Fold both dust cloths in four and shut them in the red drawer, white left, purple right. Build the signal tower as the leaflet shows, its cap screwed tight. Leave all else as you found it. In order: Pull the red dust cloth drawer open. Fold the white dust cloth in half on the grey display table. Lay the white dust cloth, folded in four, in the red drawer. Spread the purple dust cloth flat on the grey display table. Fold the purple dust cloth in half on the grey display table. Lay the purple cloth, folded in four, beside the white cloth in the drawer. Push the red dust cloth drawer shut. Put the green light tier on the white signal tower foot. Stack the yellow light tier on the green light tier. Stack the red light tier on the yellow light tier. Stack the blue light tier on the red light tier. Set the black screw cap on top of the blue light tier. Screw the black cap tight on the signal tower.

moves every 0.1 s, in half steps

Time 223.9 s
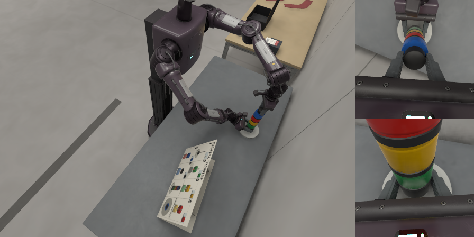C557 R632774412586550488486500401055e526688383 L629727412500600500518500598039e598644479

L497500508500500500490
L497500508500500500490
L497500508500504500490
L497500508500540500500
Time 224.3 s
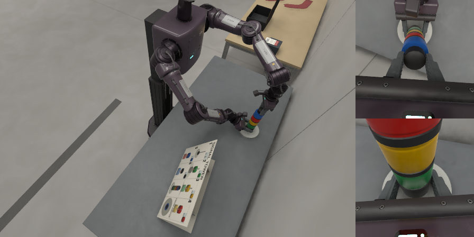C557 R632774412586550488486500401055e526688383 L629727412500600500519500598038e599644480

L497500508500582500500e489486492
L497498508500604500500
L497498508500606500500
L497498508502606500500
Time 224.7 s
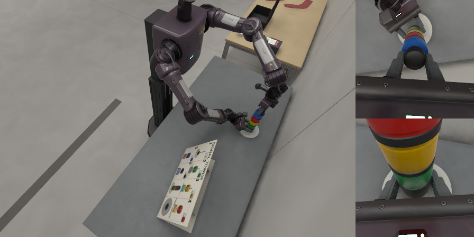C557 R632774412586550488486500401055e526688383 L629727412500600500578500562038e598640480

L499498508500606500500
L499498508500606500500e493492495
L499498508502606498500e493502493
L499498508502606500500e495508493
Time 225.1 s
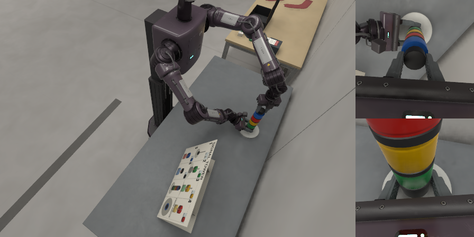C557 R632774412586550488486500401055e526688383 L629727412500600500599500486038e597637480

L499498508500606500500e495506493
L499498508500606498500e495506493
L499498508500606498500e495512491
L499498508500606500500e495506493
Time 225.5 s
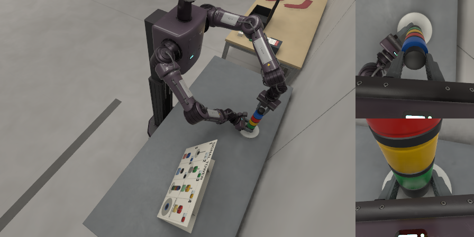C557 R632774412586550488487500401055e526688383 L629727412500600500557500418038e597637480

L499498508500606500500e493502493
L499498508500606498500e495506493
L499498508500606500500e497510493
L499498508500606500500e495510491
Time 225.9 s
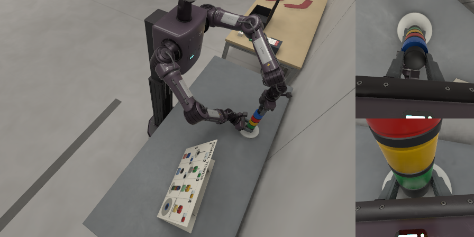C557 R632774412586550488487500401055e526688383 L629727412500600500480500402038e597637480

L499498506500606500500e495506493
L499498506500606500500e495506493
L499498506500606500500e495508493
L499498506500606500500e495508493
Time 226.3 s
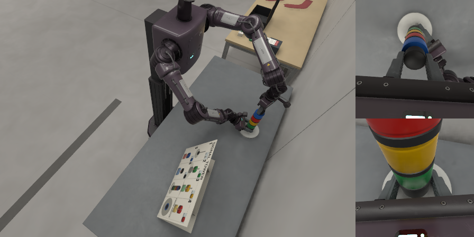C557 R632774412586550488487500401055e526688383 L629727412500600500415500448038e597637480

L499498506500604500500e495506493
L499498506500604500500e495506493
L499498506500606500500e495506493
L499498506500606500500e495506493
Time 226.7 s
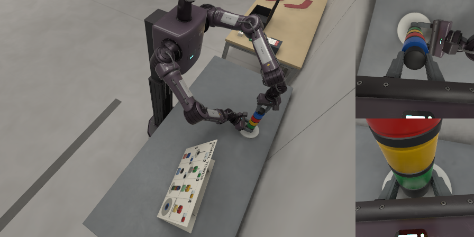C557 R632774412586550488487500401055e526688383 L629727412500600500403500526038e597637480

L499498506500606500500e495506493
L497498506500606500500
L497496506500602500500e493494495
L497496506500566500500
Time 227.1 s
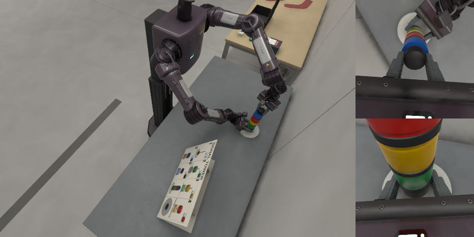C557 R632774412586550488487500401055e526688383 L629727412500600500452500588038e597635480

hold
hold
L497496506500500500512
hold
hold
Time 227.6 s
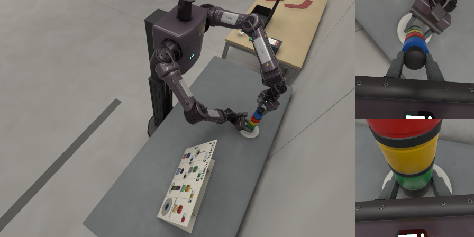C557 R632774412586550488487500401055e526688383 L629727412500600500461500592038e597635480

hold
hold
L499498506
L499500506500496500500
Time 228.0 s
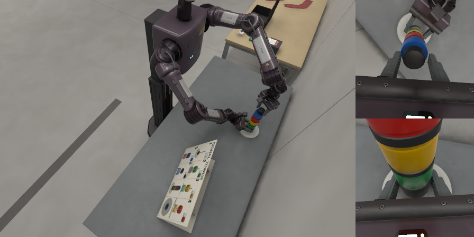C557 R632774412586550488487500401055e526688383 L629727413500600500461500592050e597634480

L499500504500474500500
L497500504500452500500
L497500504500462500500
hold
